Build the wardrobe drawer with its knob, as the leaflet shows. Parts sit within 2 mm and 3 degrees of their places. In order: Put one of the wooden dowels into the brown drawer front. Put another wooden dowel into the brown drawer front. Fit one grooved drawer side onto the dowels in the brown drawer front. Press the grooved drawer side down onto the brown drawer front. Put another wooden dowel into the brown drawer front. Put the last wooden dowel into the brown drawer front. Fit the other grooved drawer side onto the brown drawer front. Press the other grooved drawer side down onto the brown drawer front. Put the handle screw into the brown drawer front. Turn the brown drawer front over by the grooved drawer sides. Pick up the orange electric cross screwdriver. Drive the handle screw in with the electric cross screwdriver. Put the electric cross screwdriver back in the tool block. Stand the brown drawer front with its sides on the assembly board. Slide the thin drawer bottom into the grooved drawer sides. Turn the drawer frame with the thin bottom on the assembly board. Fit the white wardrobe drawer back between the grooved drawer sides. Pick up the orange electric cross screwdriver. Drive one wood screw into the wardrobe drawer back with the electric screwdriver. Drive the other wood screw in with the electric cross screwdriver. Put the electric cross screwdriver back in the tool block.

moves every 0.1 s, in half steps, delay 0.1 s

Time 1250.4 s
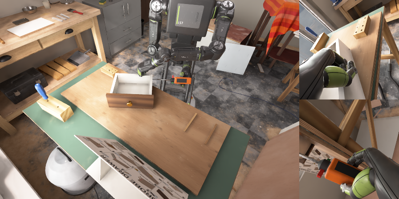C548 R558675456470453417502587450036t514522624i523573626m505572626r490543556l478542551e514674549 L492673462483599499599517499000t535435602i521458564m505460564r490463559l478462554e600625464

R494498500
R494498500
R492500500
R492500500
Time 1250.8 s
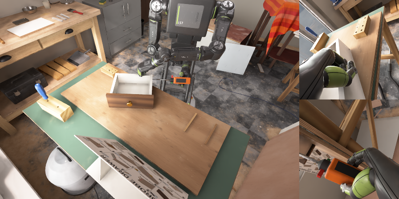C548 R557675456470453417502587450036t514522624i523573626m505572626r490543556l478542551e513674549 L492673462483599499599517499000t535435602i521458564m505460564r490463559l478462554e600625464

R494498500
R496498500 Lm500501497
hold
Rt506545480m500477490
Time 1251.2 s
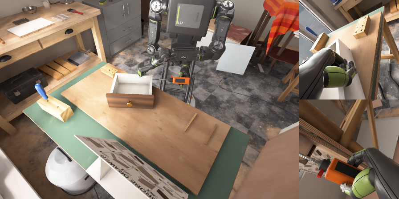C548 R556675456470453417502587450036t514522624i523573626m505572626r490543556l478542551e512674550 L492673462483599499599517499000t535435602i521458564m505460564r490463559l478462554e600625464

hold
hold
R498498498
R496498498t505544481i497476493
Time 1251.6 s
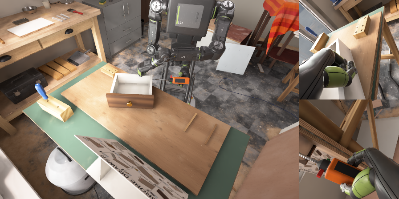C548 R556675456470453417502587450036t515522624i524572625m506572625r490543556l478542551e512674550 L492673462483599499599517499000t535435602i521458564m505460564r490463559l478462554e600625464

R494498498
R494498500
R494498500 Lm500501498
R494498498
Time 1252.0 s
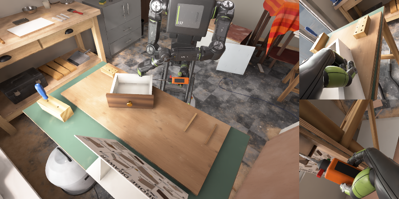C548 R555675456470453417502587450036t514522624i523573626m506572625r490543556l478542551e511674550 L492673462483599499599517499000t535435602i521458564m505460564r490463559l478462554e600625464

R494498498t505543481i498477493m499478491
R492498498
R490498498
R490498498 Lm500501497
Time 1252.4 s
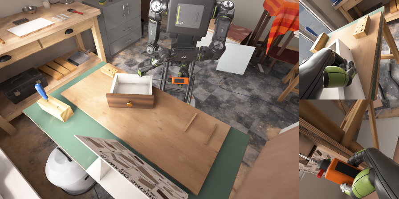C548 R554675456471453417502587450036t514522624i523573626m506573625r490543556l478542551e511674550 L492673462483599499599517499000t535435602i521458564m505460564r490463559l478462554e600625464

R488498498
hold
R488498498
L516538498
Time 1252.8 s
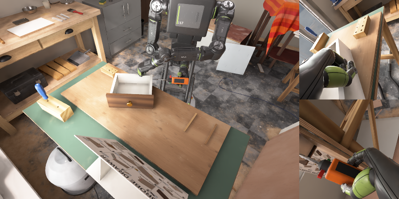C548 R554675456471453416503587451036t512522624i523573625m506573625r490543556l478542551e510674550 L493673462483599499599517498000t535435602i521458564m505460565r490463559l478462554e599625465

R488496498 Lm500501496
Rt508542482
hold
R486498500 L512538498m500501497
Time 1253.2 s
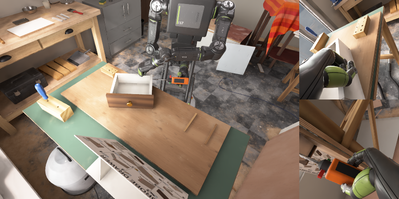C548 R554675456471453416503587451036t513522624i523573625m506573625r490543556l478542551e510674550 L493673462483599499599517498000t535435602i521458564m505460563r490463559l478462554e600625464

hold
L512536498
Lm500501499
L512536496
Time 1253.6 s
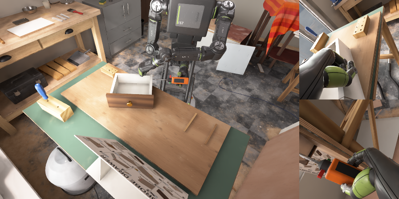C548 R554675456471453416503587451036t513522624i523573625m505573625r490543556l478542551e510674550 L494673462483599499599517499000t535435602i521458564m505460562r490463559l478462554e600625464

Lm500500499
Lm500500499
hold
Lm500499500
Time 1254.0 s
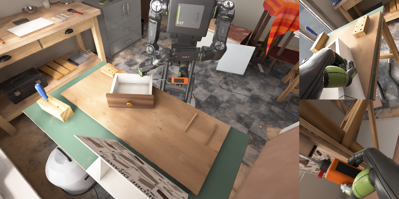C548 R554675456471453416503587451036t513522624i523573625m505573625r490543556l478542551e510674550 L494673462483599499599517499000t535435602i521458564m505461562r490463559l478462554e601625464

L510536498
Rt509542482 Lm500499501
hold
hold
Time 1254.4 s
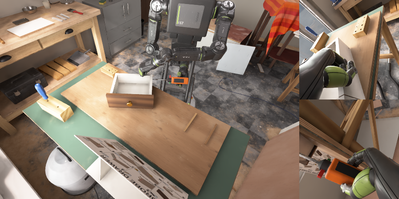C548 R554674456471453416502587451036t514522624i523573625m506573625r490543556l478542551e510674550 L494673462483599499599517499000t535435602i521458564m505460563r490463559l478462554e601625464

hold
R486500498 Lm500500501
hold
hold
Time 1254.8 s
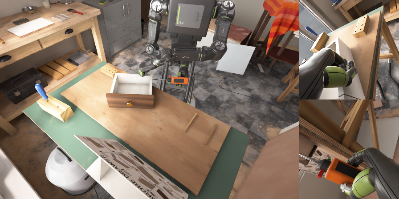C548 R553675456471453416502587451036t514522624i523573625m506573625r490543556l478542551e510674550 L495673462483599499599517499000t535435602i521458564m505460564r490463559l478462554e601625464

hold
hold
hold
Lm501501500
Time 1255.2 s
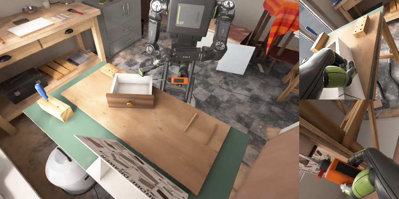C548 R553675456471453416502587451036t514522624i523573625m506573625r490543556l478542551e510674550 L495673462483599499599517499000t535435602i521458564m505460564r490463559l478462554e601625464

hold
hold
L506536498
hold
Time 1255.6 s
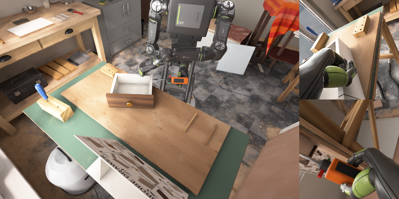C548 R553675456471453416502587451036t514522624i523573625m506573625r490543556l478542551e509674550 L494673462483599499599517499000t535435602i521458564m506460564r490463559l478462554e601625464

Lm499499500
hold
hold
hold
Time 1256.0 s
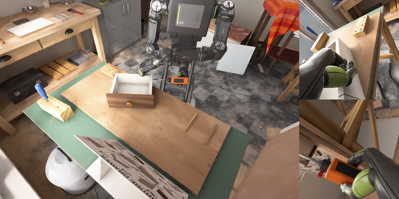C548 R553675456471453416502587451036t514522624i523573625m506573625r490543556l478542551e509674550 L494673462483599499599517499000t535435602i521458564m505460564r490463559l478462554e601625464

hold
hold
hold
hold
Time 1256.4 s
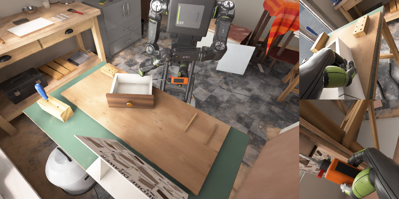C548 R553675456471453416502587451036t514522624i523573625m506573625r490543556l478542551e509674550 L494673462483599499599517499000t535435602i521458564m505460564r490463559l478462554e601625464

hold
hold
hold
hold
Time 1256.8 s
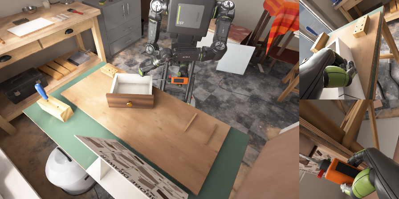C548 R553675456471453416502587451036t514522624i523573625m506573625r490543556l478542551e509674550 L494673462483599499599517499000t535435602i521458564m505460564r490463559l478462554e601625464

hold
hold
Lm501500500
hold
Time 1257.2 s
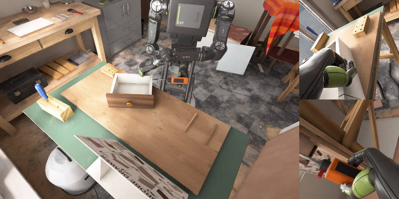C548 R553675456471453416502587451036t514522624i523573625m506573625r490543556l478542551e509674550 L494673462483599499599517499000t535435602i521458564m505460564r490463559l478462554e601625464

hold
hold
Rt509543481m499477490
hold
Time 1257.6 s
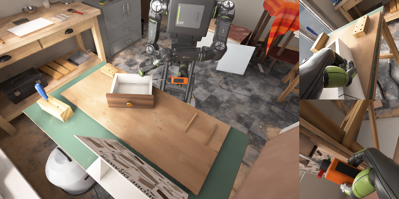C548 R553675456471453416502587451036t514522624i523572625m505573625r490543556l478542551e509674550 L494673462483599499599517499000t535435602i521458564m506460564r490463559l478462554e601625464

Lm499500500
hold
hold
hold
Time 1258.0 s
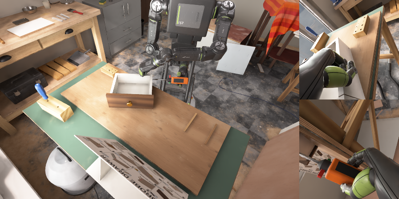C548 R553675456471453416502587451036t513522624i523572625m504572625r490543556l478542551e510674550 L494673462483599499599517499000t535435602i521458564m505460564r490463559l478462554e601625464

hold
hold
Lm500499501
hold
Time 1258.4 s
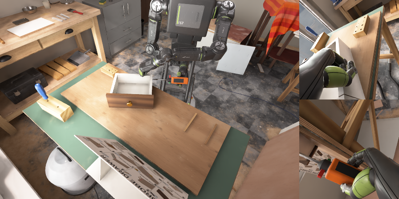C548 R553675456471453416502587451036t513522624i523572625m504572625r490543556l478542551e510674550 L494673462483599499599517499000t535435602i521458564m505460564r490463559l478462554e601625464

hold
hold
hold
Lm501500501
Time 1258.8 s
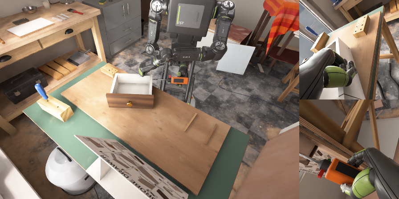C548 R553675456471453417502587451036t514522624i523572625m504572625r490543556l478542551e510674550 L495673462483599499599517499000t535435602i521458564m505459564r490463559l478462554e601625464

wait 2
R488498498500500500500
R488498498500498500500
R486498498
Lm499500500
